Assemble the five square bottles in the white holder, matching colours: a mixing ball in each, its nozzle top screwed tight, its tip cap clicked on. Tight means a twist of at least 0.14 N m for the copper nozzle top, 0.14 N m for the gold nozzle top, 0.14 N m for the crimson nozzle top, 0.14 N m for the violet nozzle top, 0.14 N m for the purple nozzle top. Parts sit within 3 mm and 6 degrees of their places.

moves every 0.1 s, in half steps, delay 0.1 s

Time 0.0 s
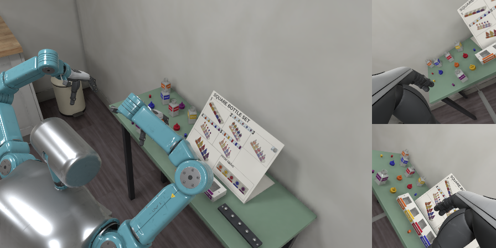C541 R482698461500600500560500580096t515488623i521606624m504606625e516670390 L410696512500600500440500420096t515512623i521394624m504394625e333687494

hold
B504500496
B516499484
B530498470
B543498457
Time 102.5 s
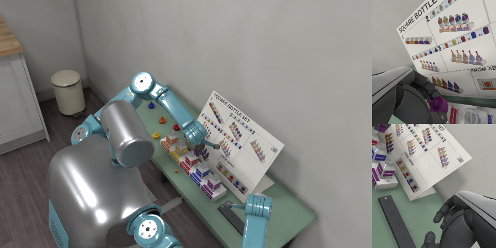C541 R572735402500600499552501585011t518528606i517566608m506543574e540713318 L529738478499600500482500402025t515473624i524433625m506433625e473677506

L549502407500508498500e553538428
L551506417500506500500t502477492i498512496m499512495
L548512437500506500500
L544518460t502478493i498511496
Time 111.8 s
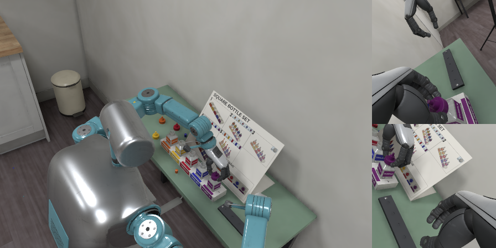C541 R572735402500600499552501585025t515527624i524567625m506566625e540713317 L546747456500600500424500565025t515473624i523433625m506433624e476708521

L502502500500600500500e540524449
L500502500500602500500
L500502500500602500500e550482411
L500502500500596500500e547462395
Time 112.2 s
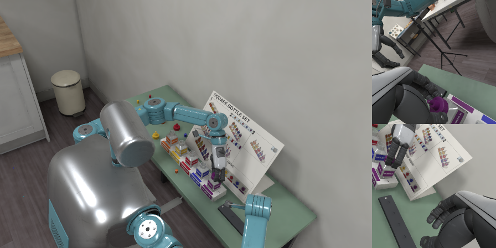C541 R572736402500600499552501585025t515527624i524567625m506566625e540713318 L546747456500600500487500599025t515473624i523433625m506433624e484714511

L502502500502582498500
L500500500502562498500
L500500500504534499500
hold
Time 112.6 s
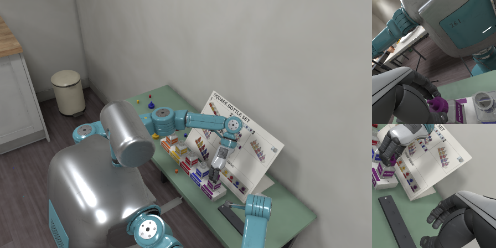C541 R572735402500600499552501585025t515527624i524567625m506566625e540714318 L546747456500600498545502589025t516473624i523433625m506433624e492709489

hold
hold
L500500500500498500500t501481494i499510497m500509496
L500500500500496500500t500494499i500503499m500503499
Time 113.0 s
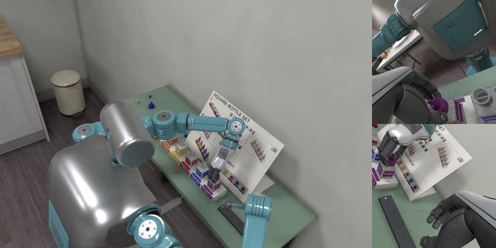C541 R572735402500600499552501585025t515527624i524567625m506566625e540714318 L546747456500600500549500587025t516473624i523433625m506433624e493708485

L500502500500492500500t500501500i500499500m500499500
L500502500500482500500t500501500i499499500m500499500
L500500500500458500500t500501500i499498500m500498500e478500575
L500500502500434500500t500502500i500498500m500498500
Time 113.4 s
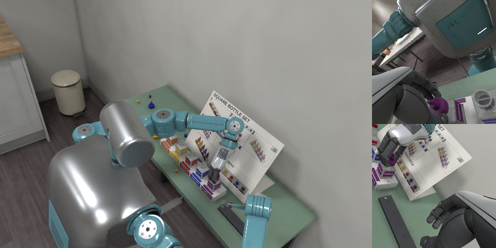C541 R572735402500600499552501585025t515527624i524567625m506566625e540714318 L546747456500600500543500590028t515475624i524432625m506431625e492709490

L498500502500416500500t500507500i500493500m500494500
L500500500500404500500t500507500i500491500m500493500e447484598
L500500500498398500500i500495500m500495500
L498500500498398498500t500502500e445442560
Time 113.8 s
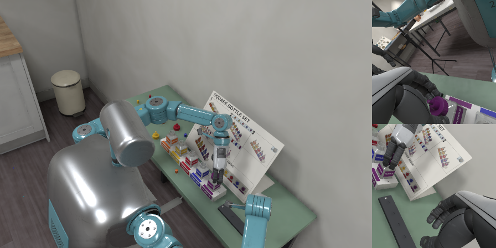C541 R572736402500600499552501585025t515527624i524567625m506566625e540713317 L546748456500600501486499599040t515481624i523425625m506426625e483707511

L500498500498402498500e454416528
L500498500498410498500
L500498500498414498500e473396470
L500498500500416500500
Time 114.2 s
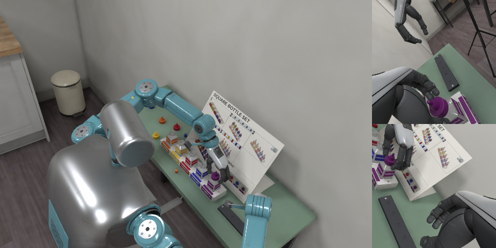C541 R572735402500600499552501585025t515527624i524567625m506566625e540713317 L546748456500600501425499566044t515483624i523424625m506424625e473692518

L500498500500416500500
L500500500500412500500
L500500500500404500500e516470435
L500500500500398498500e537516455
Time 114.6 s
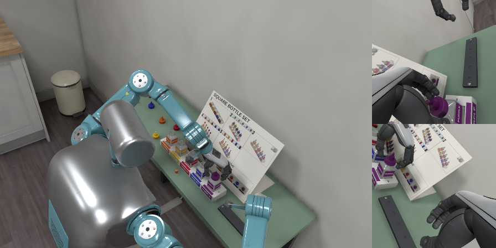C541 R572735402500600499552501585025t515527624i524567625m506566625e540713318 L546748456499600501400499510044t515483624i523424625m506424625e471673504

L502500500500396498500e553548465
L502500498500394498500e563568461
L499500496500394500500e565584455
L498500498500402502500e554576448
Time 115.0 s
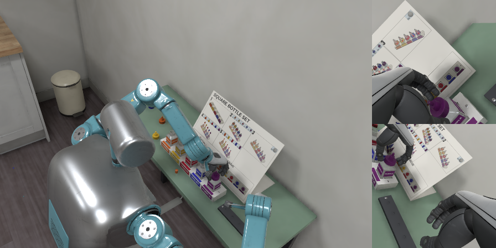C541 R572735402500600499552501585025t515527624i524567625m506566625e540713318 L546747456501600500427501431044t515483624i523424625m506424625e484685493

L496502501500422502500
L498502498500446502500
L498502498500474500500
L498502500500492500500
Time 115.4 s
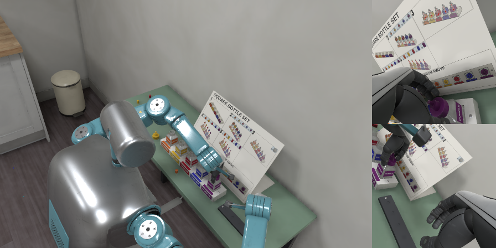C541 R572735402500600499552501585025t515527624i524567625m506566625e540714318 L546747456500600500468500405044t515483624i523424625m506424625e489691485

hold
hold
L502500498500502502500t500495500i500503500m500504500
L502500498500504500500t500490500i500509500m500509500
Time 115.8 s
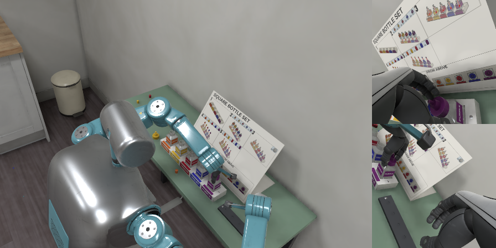C541 R572735402500600499552501585025t515527624i524567625m506566625e540714318 L545747456500600500471500404044t515483624i523424625m506424625e489691485

L500500500500504500500t500488500i500511500m500511500
L500500502500506500500t501500500i500501500m500500501
L500500500500518500500t501492498i500502499m500502499
L500502500500536500500t502479494i499507498m500508497e492500536
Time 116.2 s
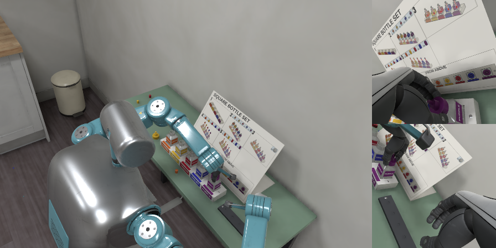C541 R572735402500600499552501585025t515527624i524567625m506566625e540714318 L546747456500600500468500405029t515475625i524431625m506432625e489691485

Re500498500 L500502502498564500500t503469489i498515496m499515494e488514565
L500500502498586500500i498516496m499515494
L500500502500596500500m500515494
L500500500500598500500
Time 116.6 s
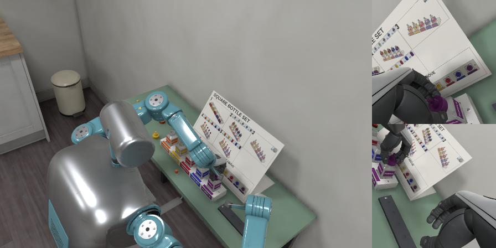C541 R572736402500600499552501585025t515527624i524567625m506566625e540713317 L546748456500600500431500427024t516471624i523431625m505432625e486693497

L500502500500600500500t501472489
L502502500498600500500e463528573
L502502500498600500500
L502502500498598500500
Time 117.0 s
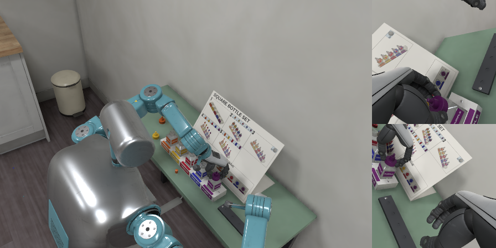C541 R572735402500600500552500585025t515527624i524567625m506566625e540713317 L546748456500600501400500501024t516472624i524432625m506432625e477699517

L502502500498596500500
L502502500500596500500
L502502500500598500500
L502502500500600500500e526538475
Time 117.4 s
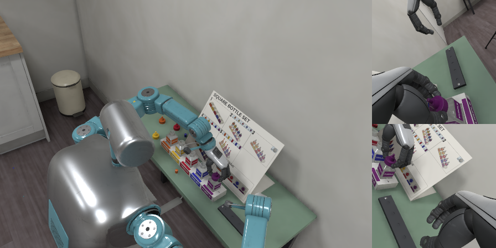C541 R572735402500600499552501585025t515527624i524567625m506566625e540713317 L546748456500600501425500566024t516471624i524432625m506432625e477710520

L502502500500600500500
L502500498500600500500
L499502496500600502500t501473490m499514495e549494415
L497502496500600502500e548464397
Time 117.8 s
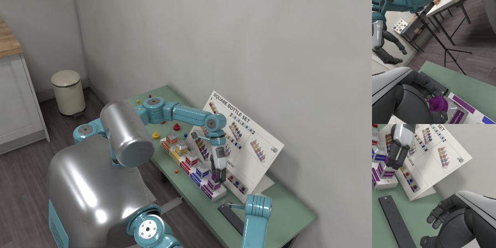C541 R572735402500600499552501585025t515527624i524567625m506566625e540714318 L546748456501600500480500598024t516471624i524432625m506432625e483714512

L499500496500588500500
L502500498500572500500
L498500498502546500500
Lt501474491i498514496m500513495
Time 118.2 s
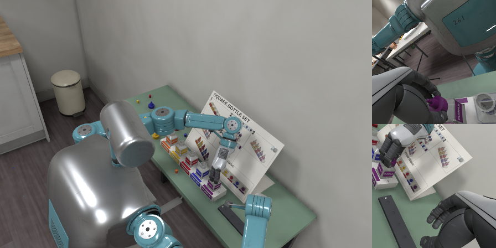C541 R572736402500600499552501585025t515527624i524567625m506566625e540713318 L546748456500600499542501591024t516471624i524432625m505433625e492709490

hold
hold
Lt500476491i499513496m500512495
Lt500488497i499506499m500506498
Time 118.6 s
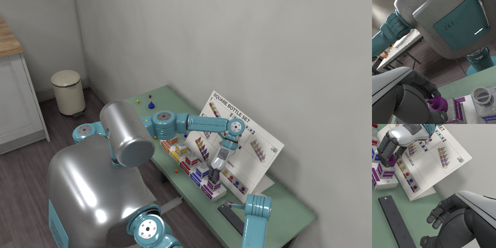C541 R572735402500600499552501585025t515527624i524567625m506566625e540713318 L546748456501600500549500587024t516472624i524432625m505433625e493709486

L500500500500498500500t501500500i499500500m500500501
L500500500500492500500t500501500i500499500m500499500
L500502500500482502500t500501500i500498500m500498500
L500502500500458500500t500501500i500498500e480498574
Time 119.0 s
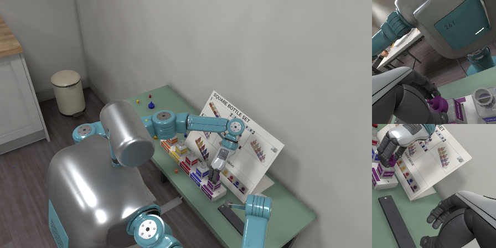C541 R572735402500600499552501585025t515527624i524567625m506566625e540713317 L546748455501600500547500588028t516474624i523431625m505431626e493709487

L500500500500434500500t500502500i500497500m500497500
L498500502498416500500t500509500i500492500m500493500
L500500502498404500500t500508500i500494500m501494500e444484603
L500500500498398500500i500497500
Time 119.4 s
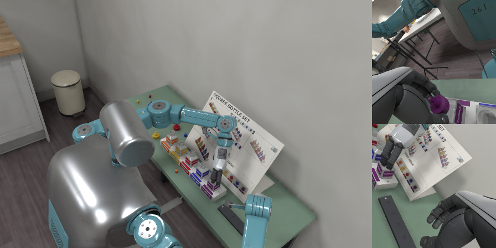C541 R572735402500600500552501585025t515527624i524567625m506566625e540713317 L546748455500600501505499600036t516477624i524426625m505427626e486709505

L498498500498398498500i500501500
L498498500498402498500e454420530
Re500500498 L500498500498410498500e461396496
L500498500500416498500
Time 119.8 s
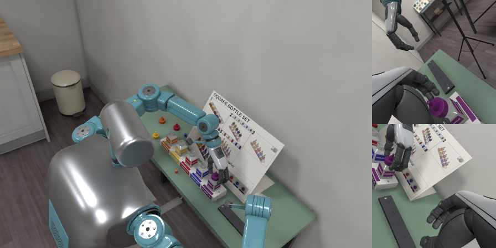C541 R572735402500600499552501585025t515527624i524567625m506566625e540713317 L546748456500600501436499577044t516483624i524424625m506424626e475697518

L500500500500416500500
L500500500498416500500
L500500500498412500500
L500500500500404500500e515468433
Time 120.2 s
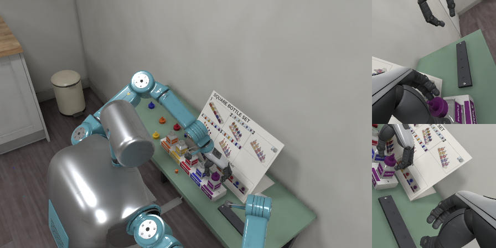C541 R572735402500600499552501585025t515527624i524567625m506566625e540713317 L546748456500600500403500526044t516483624i524424625m506424626e471676508

L500498500500398500500e535512454
L502498500500396498500e551544463
L502500500500394498500e560564460
L500500498500394500500e564582457
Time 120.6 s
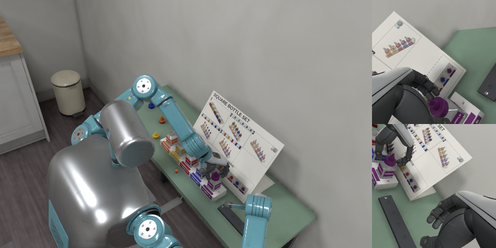C541 R572736402500600499552501585025t515527624i524567625m506566625e540713318 L546748456500600500410500456044t516483624i524424625m506424626e477676497

L498500498500402502500e559588454
L498502498500422502500e543570456
L496504499500446502500
L498502500500474502500
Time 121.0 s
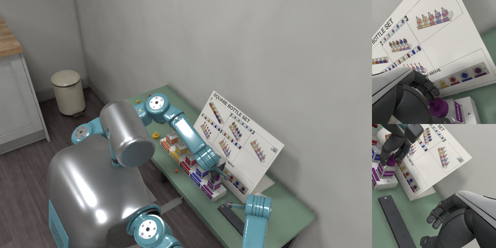C541 R572736402500600499552501585025t515527624i524567625m506566625e540714318 L546747456501600500459500409044t516483624i524424625m506424626e488692488

hold
hold
hold
hold
Lt500498500i500501500m500502500
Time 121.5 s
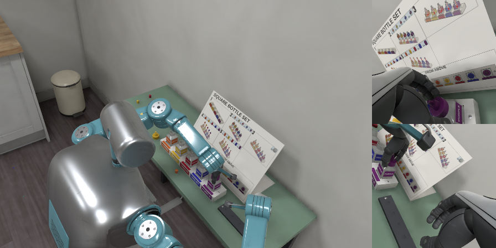C541 R572735402500600499552501585025t515527624i524567625m506566625e540714318 L546748456500600500470500405044t516483624i524424625m506424626e490693485

L500500500500502500500t500493500i500507500m500508500
Lt500488500i500512500m500512500
L500500500500506500500t500498500i500502500m500502499
L498500500500520500500t500492498i500503499m500504498
L498500500500536500500t501480494i499508497m500509496
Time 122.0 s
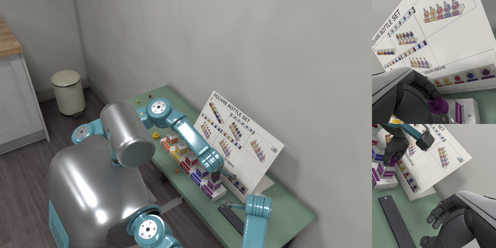C541 R572736402500600499552501585025t515527624i524567625m506566625e540714318 L546748455500600500466500406030t516476624i524431625m506431625e489693487

L500500500500562500500t503470490i498515496m499515495
L500500500500586500500t502472490i498515496m499514495
L500502500500596500500t502472490i498515496m500515495e472522590
L500502500498598500500
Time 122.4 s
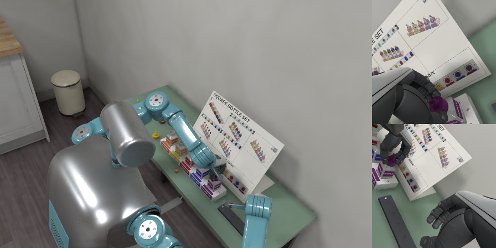C541 R572735402500600500552501585025t515527624i524567625m506566625e540714318 L546748455500600501431500428024t517472624i524432625m505433624e486692497

L500502500498598500500
L498502500500600500500t501471489
L498502498500600502500
L500502500500598502500
